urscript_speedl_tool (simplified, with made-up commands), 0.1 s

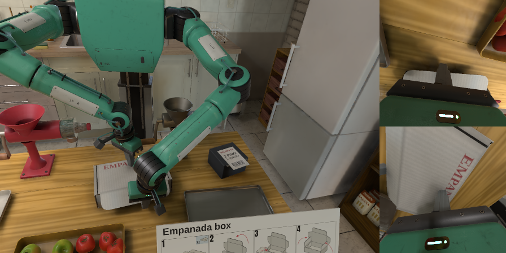R -175 638 663, 10 100 2, -80 7 59, 0. L -103 677 511, -14 97 18, -95 -8 -31, 0. Base. Camera 717, 4 57 82, 100 -7 0

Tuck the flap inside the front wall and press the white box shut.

right: speedl(in_tool([0.003, -0.001, -0.023, 0.00, 0.00, 0.00]), a=5)
right: rq_move(255)
left: speedl(in_tool([-0.047, 0.001, -0.048, -0.06, -0.19, -0.03]), a=5)
left: rq_move(246)
set_base([0.000, 0.000, 0.00])
